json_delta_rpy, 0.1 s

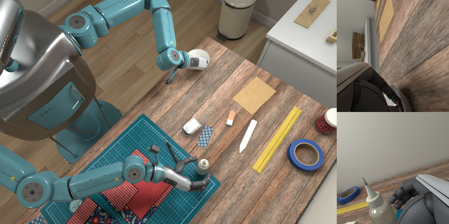R 728 180 822, 22 86 -45, 97 -25 0, 55, tips 15 12 124, 21 82 125, 4 81 125. L 432 532 772, -36 50 -79, -81 -58 0, 0, tips 15 -35 124, 16 -57 126, 6 -44 72. Camera 788 39 1593, -33 26 -91, 74 67 -8

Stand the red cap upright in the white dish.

{"right": {"grip": 0.59}}
